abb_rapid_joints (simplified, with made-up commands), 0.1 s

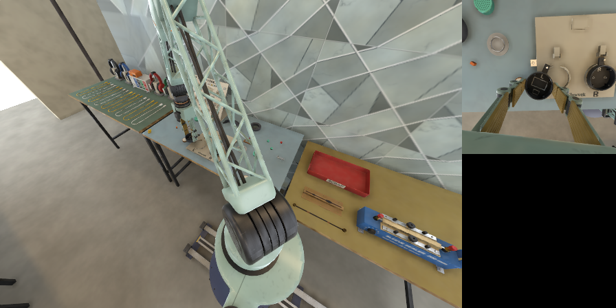R joints 32 45 108 0 26 68, 668 -395 83, 1 -1 -100, -98 18 -2, 77. Torso joints 205. Base. Camera 20 143 792, 34 -56 -75, -86 -52 0
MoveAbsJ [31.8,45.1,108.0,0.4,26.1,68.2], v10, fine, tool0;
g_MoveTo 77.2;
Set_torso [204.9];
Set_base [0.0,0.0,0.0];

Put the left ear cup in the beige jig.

MoveAbsJ [33.4,44.2,110.8,-0.3,24.8,53.7], v200, fine, tool0;
g_MoveTo 75.5;
